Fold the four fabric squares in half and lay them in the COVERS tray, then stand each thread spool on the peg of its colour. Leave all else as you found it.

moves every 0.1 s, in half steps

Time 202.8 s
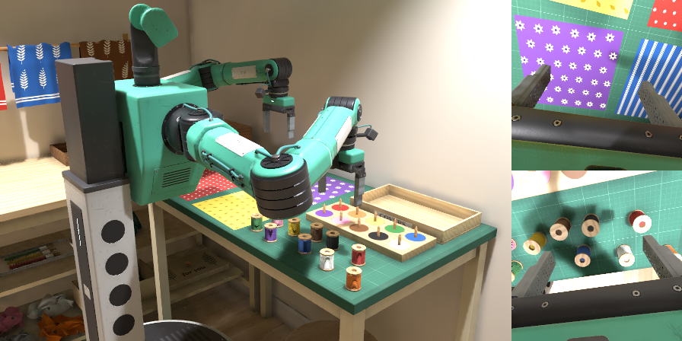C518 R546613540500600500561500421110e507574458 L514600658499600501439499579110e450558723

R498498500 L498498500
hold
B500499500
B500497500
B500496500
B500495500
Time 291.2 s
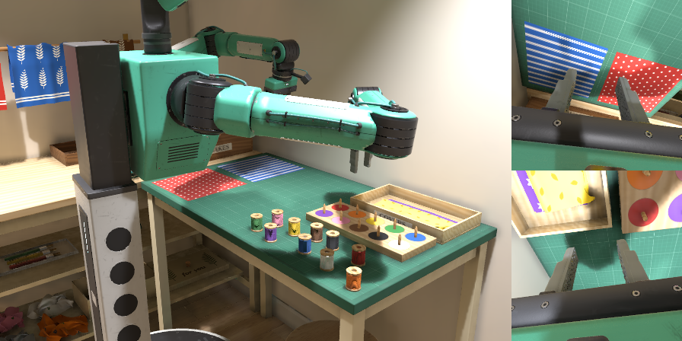C518 R572615607499599517421510439050e566561507 L512583666486597520428504430050e452526720

R442496578498500504500 L428466566507496515500e432454521
R446496568498500504500 L437470557507496513500e439454513
R457498557498500504500 L450476546505496510500e451464508
R469498542 L463480531e465478505
R478498528 L474486522502498504500e476484502
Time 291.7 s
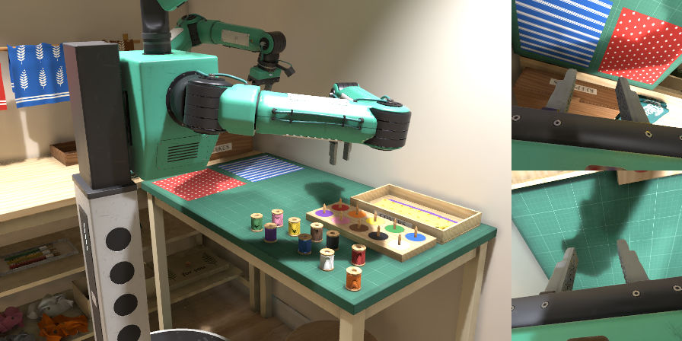C518 R560615624496599515421506439050e568562525 L497576680477595523430500428050e436516723

R487498515500500500500 L485492511e490490499
Le498494498
hold
hold
hold
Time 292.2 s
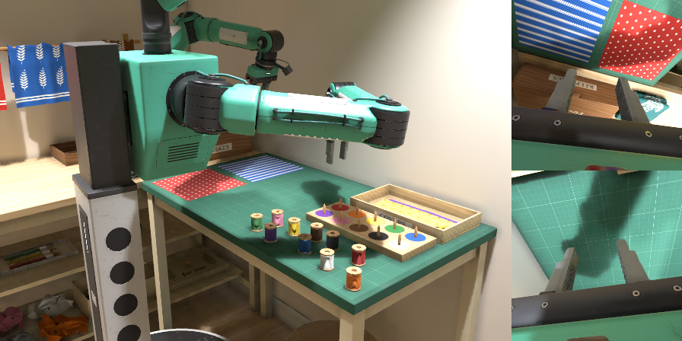C518 R559615626496599515421506439050e568562527 L495575681476594523430500428050e434514723

hold
L500500498
R500500496
hold
L498498498
L498498498
hold
R494498505 L498500504
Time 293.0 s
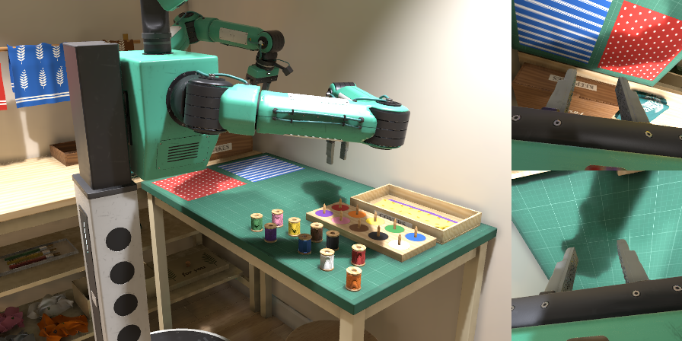C518 R559615626496599515421506439050e568562527 L496575681476594523430500428050e434514723

R487498515 L495504514498502498500
R479498530498500502500 L492510527494502496500
R470500544 L487514541493504491500
R459500559 L486520555489506489500
R450502570500500502500 L483528565487506489500
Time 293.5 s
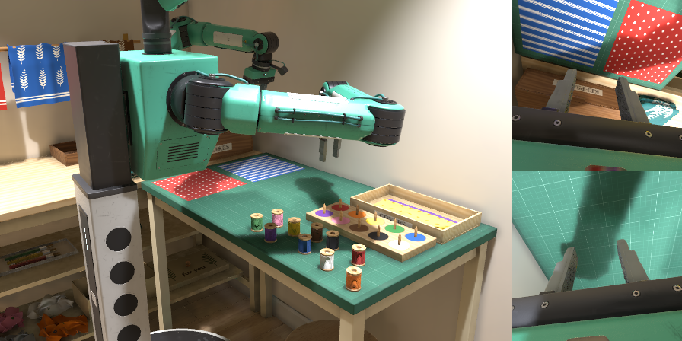C518 R553616635494599513421504439050e568563537 L494579690481596518428499430050e424519728

R448504578498500502500 L482536571487506487500
R447508580 L482542571487506487500
R445508580500502502500 L484544569487506487500e430542516
R446510578500502502500 L485548567487506487500e435538511
R448512576500500502500 L487552565489506487500
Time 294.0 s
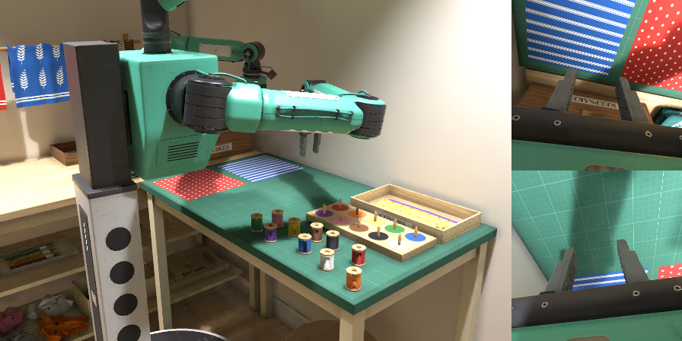C518 R539618657492599512420501440050e563565561 L489591709493600506424499434050e404531733

R448514576 L487560565489506489500
R448516574500500500500 L487562561489506489500
R450518574 L487566559491504489500
R452520570 L488568555491504491500
R452522568 L490574551491504491500
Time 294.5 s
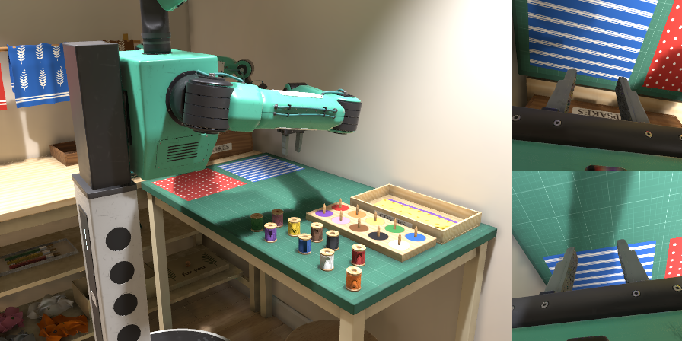C518 R525623678492599510421500439050e552567583 L486609727502600496421499438050e392541734

R457528563 L492576546493502491500
R459536557 L491580539495502494500e498524502
R466540547 L493576532496502496500e508518501
R473536538502500500500 L496568524498500496500e512518503
R480530524 L497552516498500498500e510518501
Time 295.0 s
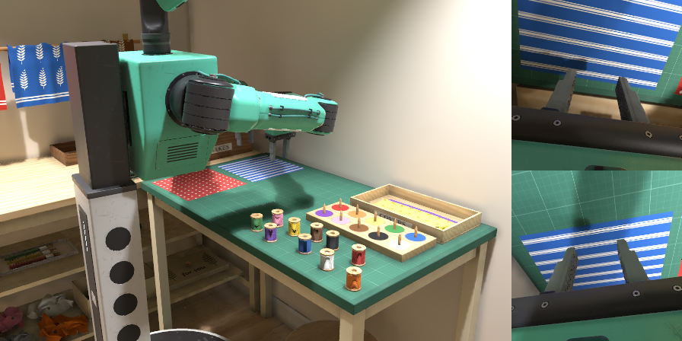C518 R516634693491599510420499439050e539572597 L484630737507599490420500440050e391548734

R487518517 L497536510498500498500
R489514509 L498524504
R496502504
L498500498
hold
